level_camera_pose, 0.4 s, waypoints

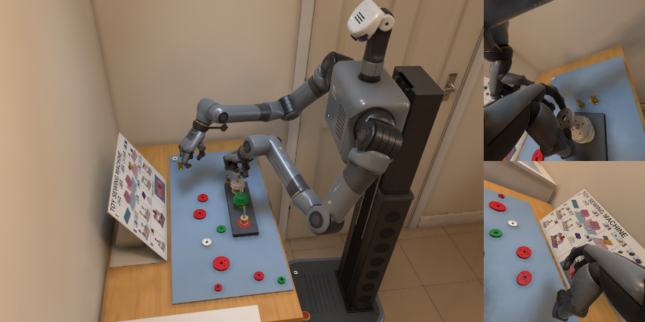R -171 1035 1274, 0 100 1, -70 0 -72, 23, tips 17 19 107, 26 74 109, 6 44 75, -13 40 67. L -1 1058 1247, 0 100 0, 72 0 -70, 22, tips 17 -20 107, 26 -72 109, 6 -44 66, -13 -41 59. Base. Camera 1181, 1 63 78, 100 -2 0
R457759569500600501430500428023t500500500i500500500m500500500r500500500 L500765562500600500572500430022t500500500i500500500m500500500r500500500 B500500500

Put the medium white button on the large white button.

R457759569500600501430500428024 L500766561500600500572500430006t501497499i500504499m500501500
